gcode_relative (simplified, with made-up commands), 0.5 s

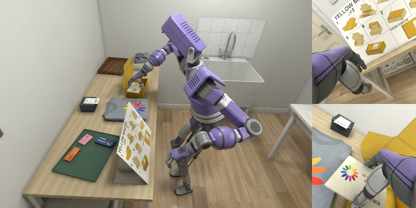R 388 -414 922, 4 4 -100, 93 -38 2, 96, tips 16 -11 123, 21 104 125, 4 104 125, -13 103 122. L 251 401 923, 9 -1 -100, -99 9 -9, 41, tips 15 -19 124, 21 -75 125, 4 -75 125, -12 -75 122. Base. Camera 491 1003 1796, -16 -78 -60, -98 18 3

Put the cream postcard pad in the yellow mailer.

T1 G91 G1 X-22.1 Y-100.7 Z-13.9 A0.0 B0.2 C1.7 S85.5
